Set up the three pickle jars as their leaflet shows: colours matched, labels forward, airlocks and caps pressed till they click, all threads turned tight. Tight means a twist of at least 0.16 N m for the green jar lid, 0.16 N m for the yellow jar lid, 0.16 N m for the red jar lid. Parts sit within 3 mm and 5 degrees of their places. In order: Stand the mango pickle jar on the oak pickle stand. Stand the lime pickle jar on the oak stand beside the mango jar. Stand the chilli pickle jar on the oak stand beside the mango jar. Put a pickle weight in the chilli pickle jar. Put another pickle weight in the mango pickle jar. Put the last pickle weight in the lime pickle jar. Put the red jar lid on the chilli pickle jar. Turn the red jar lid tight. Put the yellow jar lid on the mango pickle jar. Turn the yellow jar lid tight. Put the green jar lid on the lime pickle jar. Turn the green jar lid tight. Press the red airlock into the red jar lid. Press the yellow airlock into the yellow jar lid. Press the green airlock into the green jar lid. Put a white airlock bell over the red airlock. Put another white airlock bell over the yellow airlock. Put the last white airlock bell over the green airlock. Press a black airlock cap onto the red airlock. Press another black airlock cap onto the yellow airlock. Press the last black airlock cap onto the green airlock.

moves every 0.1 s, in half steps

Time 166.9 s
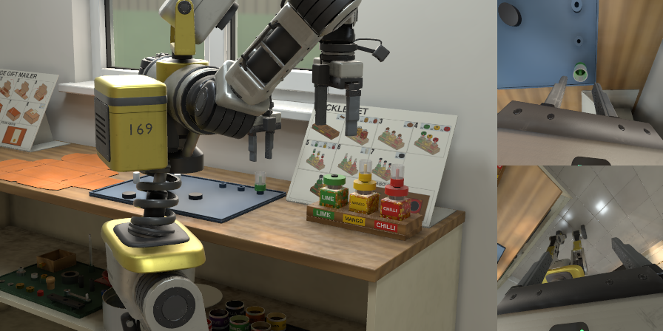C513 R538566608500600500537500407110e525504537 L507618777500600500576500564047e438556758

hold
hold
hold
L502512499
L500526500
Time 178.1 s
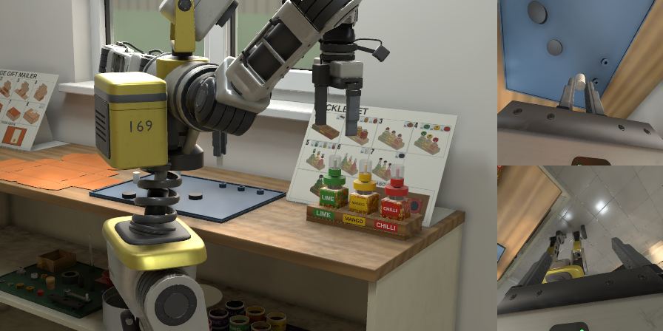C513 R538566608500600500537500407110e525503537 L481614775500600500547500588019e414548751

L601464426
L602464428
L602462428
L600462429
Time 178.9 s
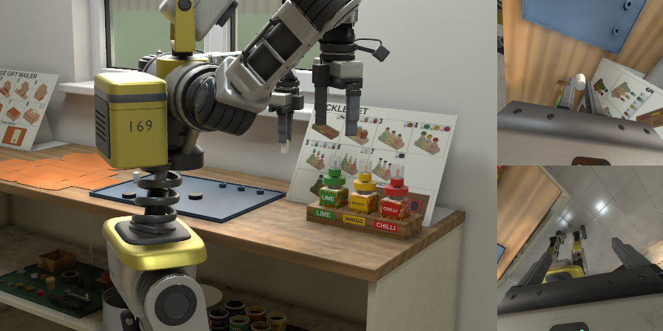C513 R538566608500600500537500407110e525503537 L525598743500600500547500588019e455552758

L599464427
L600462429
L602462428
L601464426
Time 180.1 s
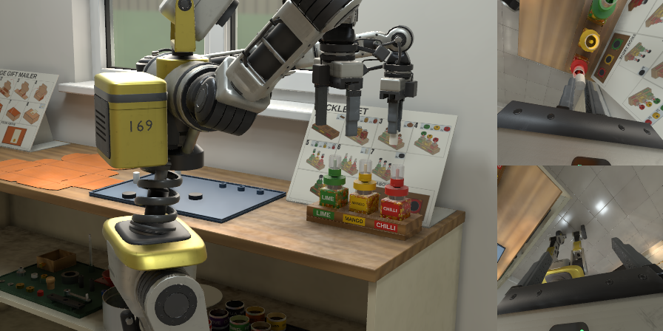C513 R538566608500600500537500407110e525503537 L586585697499600500547500588019e516542710

L513542495
L503522501
hold
hold
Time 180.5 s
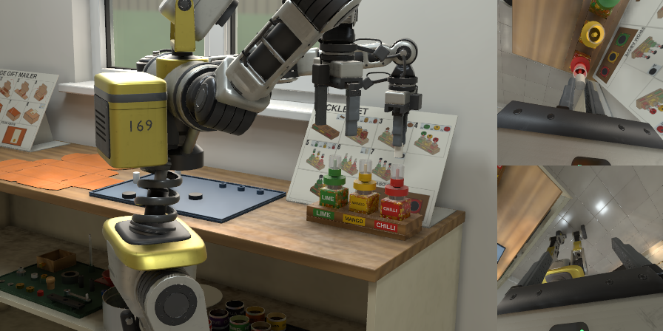C513 R538566608500600500537500407110e525503537 L587590696500600500547500588019e517545708

L500516500
L498534501
L499546503
L500548500
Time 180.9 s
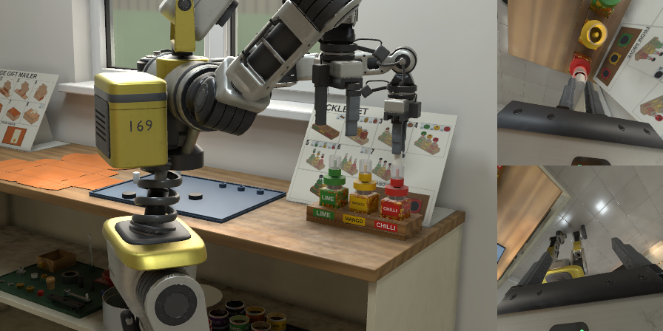C513 R538566608500600500537500407110e526503537 L587597697500600500547500588019e517548710

L502538499
L500524500
L500510500
hold
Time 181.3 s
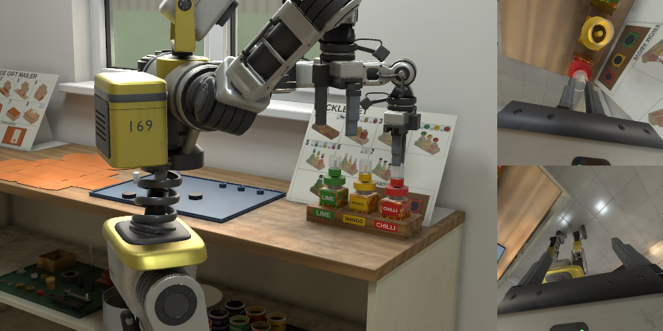C513 R538566608500600500537500407110e526503537 L587602696500600500547500588019e517551710

hold
L500500500500500500511
hold
hold
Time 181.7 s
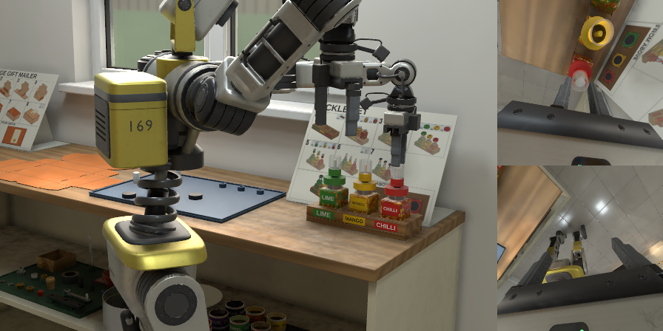C513 R538566608500600500537500407110e526503537 L587602696500600500547500588030e517551710

hold
L500498500
L500492500
L497482502
L485460513
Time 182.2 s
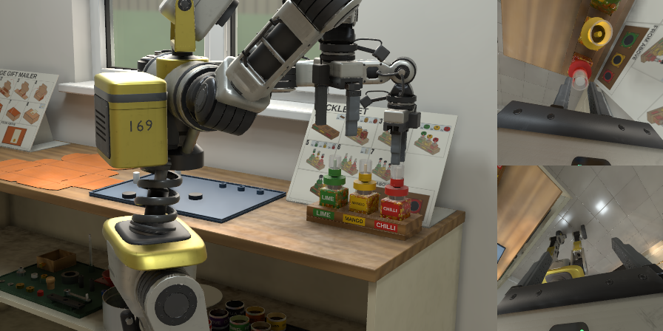C513 R538566608500600500537500407110e525503537 L587601697500600500547500588030e517550710

L468444529500500500505
L442456552500498500500
L417480573500496500500
L403500585500496500500
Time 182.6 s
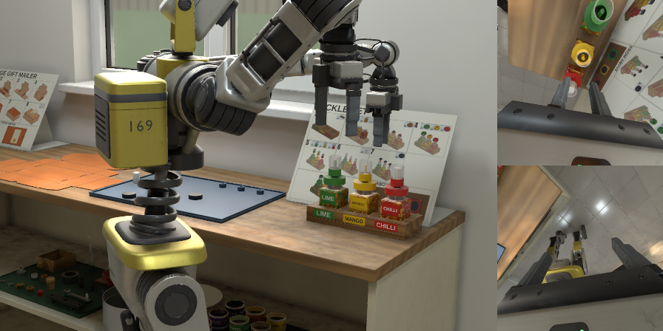C513 R538566608500600500537500407110e526503537 L576592707500600501546499589035e507548728

L398514588498494501500
L397524586498492501500
L399526585499492503500
L400526587499492503500
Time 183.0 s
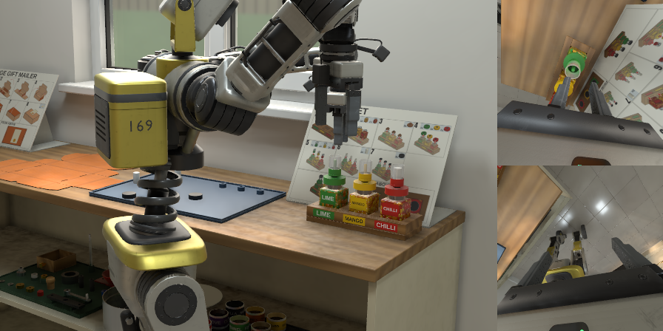C513 R538566608500600500537500407110e526503537 L554596727501600500541500591035e485551748

L400524587500490500500
L400524587500490500500
L400524587501490502500
L402524586499490503500
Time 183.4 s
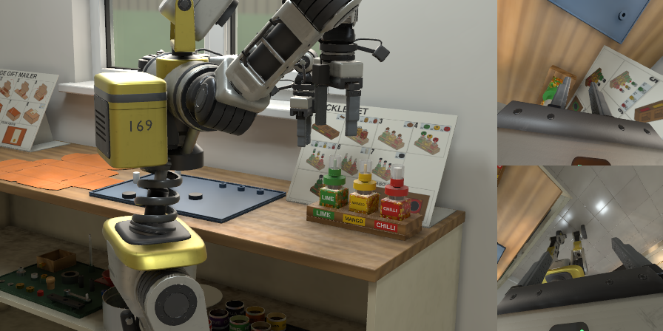C513 R538566608500600500537500407110e526503537 L532601746501600500534499594035e461553757

L402524586498490501500
L402524586500490500500
L402524586500490500500
L402522586500492500500
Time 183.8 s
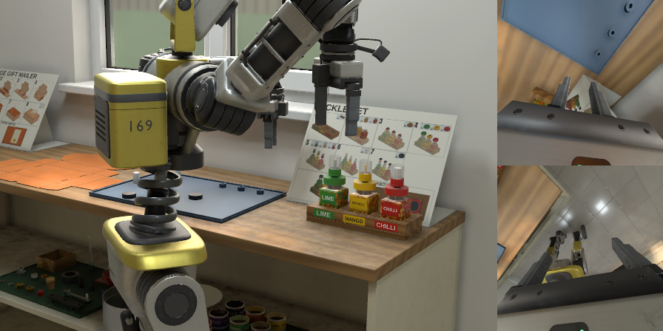C513 R538566608500600500537500407110e526503537 L511606765501600500527500596035e439553758

L400524587501490502500
L401524584501490502500
L402524586500490500500
L402522586500490500500
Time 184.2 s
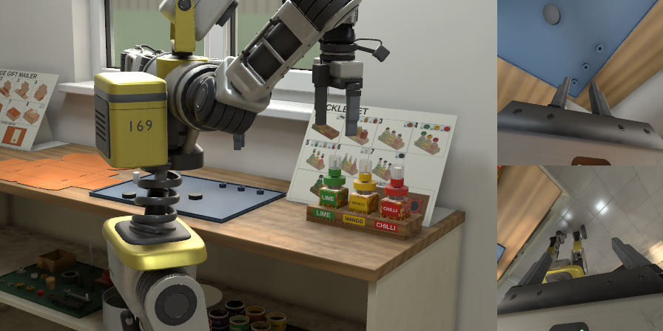C513 R538566608500600500537500407110e525503537 L489611784500600500520500598035e424550755

L402522586500490500500
L402524586501492502500
L400524587501494502500
L402524586500494500500
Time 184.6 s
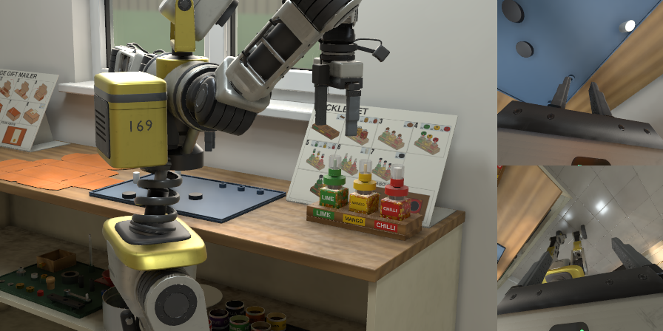C513 R538566608500600500537500407110e525503537 L468617804500600499514501599035e418549753

L403526585502494499500
L411528578
L421530568
L446528547
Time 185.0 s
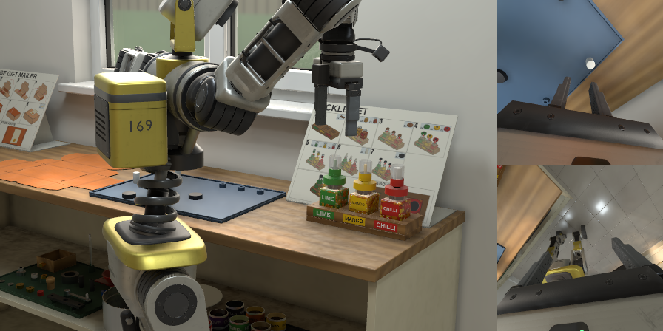C513 R538566608500600500537500407110e525503537 L448622821501600500511500599035e424552755

L471524526
L491514512
hold
hold
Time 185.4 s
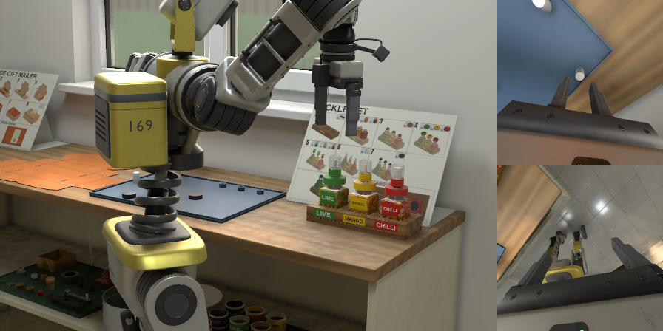C513 R538566608500600500537500407110e525503537 L444626825500600500511500599035e428554756

hold
L500508500
L500520500
L500536500
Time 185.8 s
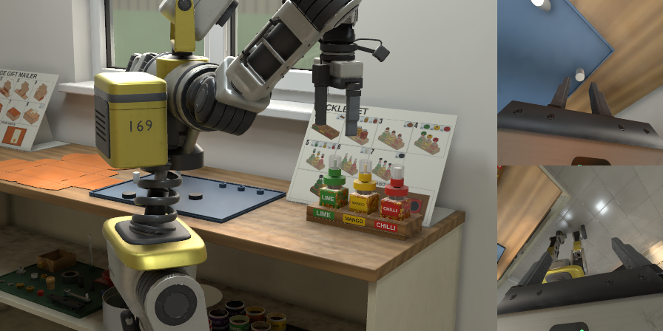C513 R538566608500600500537500407110e525503537 L444628824500600500511500599035e429555756

L500544500
L502538499
L500524500
L500512500
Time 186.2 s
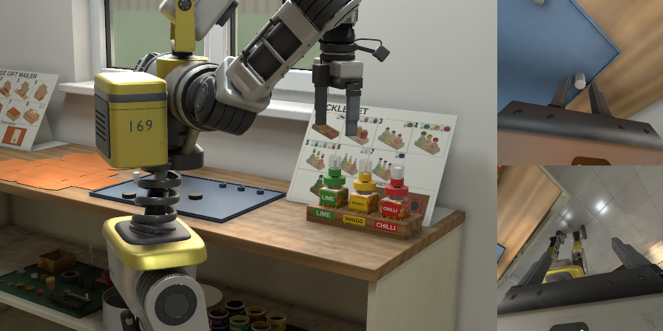C513 R538566608500600500537500407110e525503537 L445635824500600500511500599035e432559757

hold
hold
L500500500500500500481
hold
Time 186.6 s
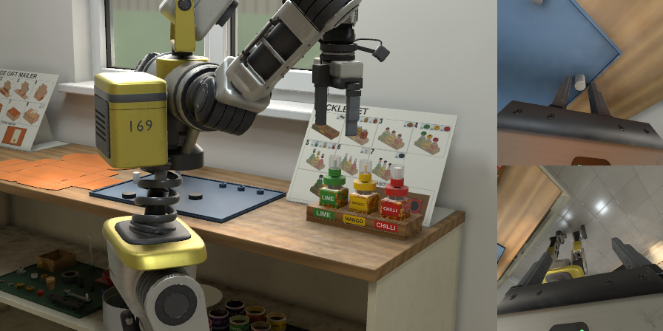C513 R538566608500600500537500407110e525503537 L445636824500600500511500599019e432559757

hold
hold
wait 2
L500484500
L502468496
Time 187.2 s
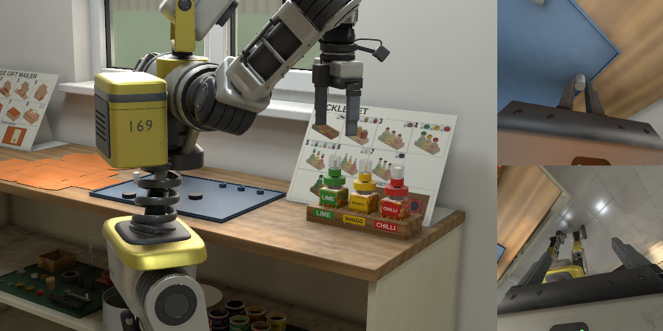C513 R538566608500600500537500407110e525503537 L445634824500600500511500599019e432558757

L516456484
L537454468
L562454447
L581458428
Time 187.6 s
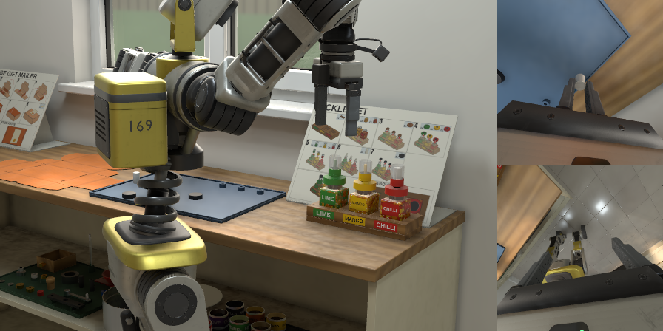C513 R538566608500600500537500407110e526503537 L454624815500600501511499599019e422551754

L591462418
L596464413
L597466415
L597468415
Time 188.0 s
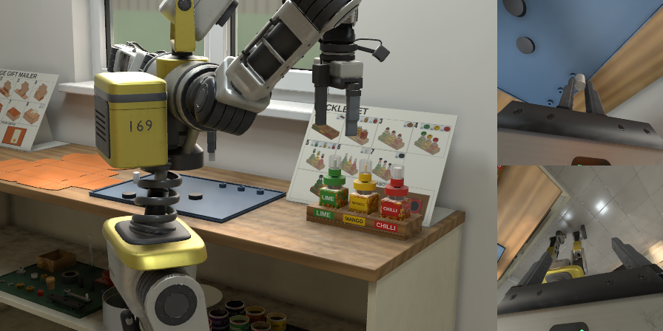C513 R538566608500600500537500407110e526503537 L475616797500600501511499599019e418548753

L596468413
L594466414
L597466415
L597468415
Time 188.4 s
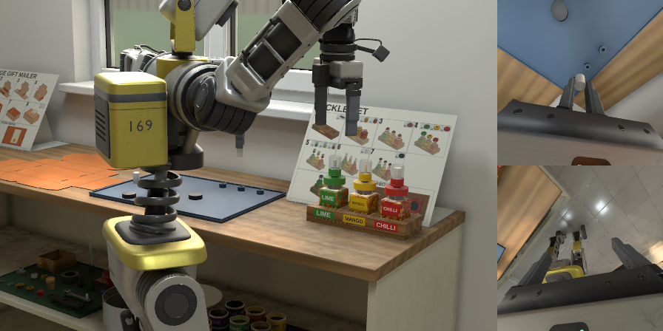C513 R538566608500600500537500407110e525503537 L495609778500600501511499599019e425551755

L595468416
L595468416e576514516
L595468416e588508512
L595466416
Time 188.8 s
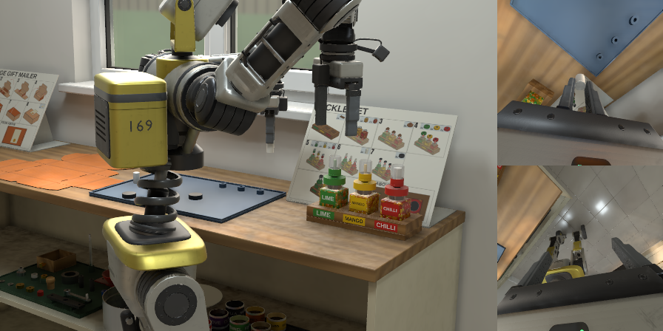C513 R538566608500600500537500407110e525503537 L516601759500600501511499599019e441554758

L593468417
L593466417
L595468416
L595468416
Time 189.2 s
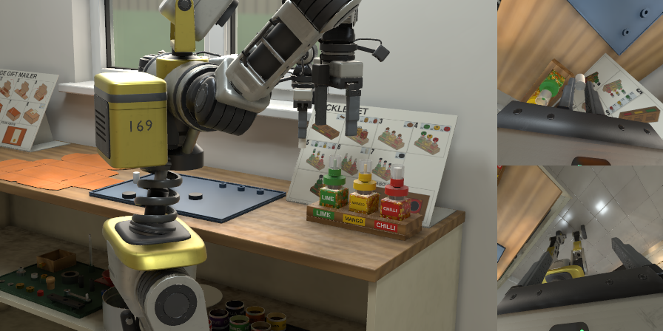C513 R538566608500600500537500407110e525503537 L536594740500600500511500599019e464555756

L595468416
L594468414e604470457
Re500496500 L594470414e601460447
L595474416
